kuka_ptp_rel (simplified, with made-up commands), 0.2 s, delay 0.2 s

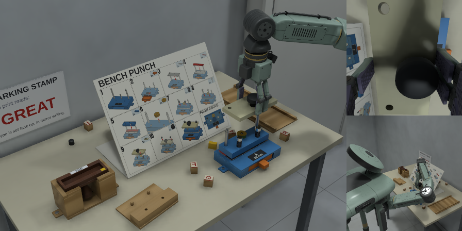R joints 62 108 -71 109 113 -102 -23, 656 -29 968, 1 -1 -100, -97 26 -1, 74. Torso joints 590. Base. Camera 171 993 1657, 50 -66 -55, -80 -60 -1

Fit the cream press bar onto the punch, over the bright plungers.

PTP_REL {A1 -0.40, A2 -0.45, A3 -1.05, A4 1.60, A5 -0.65, A6 1.33, A7 1.41}
GRIP(62.7)
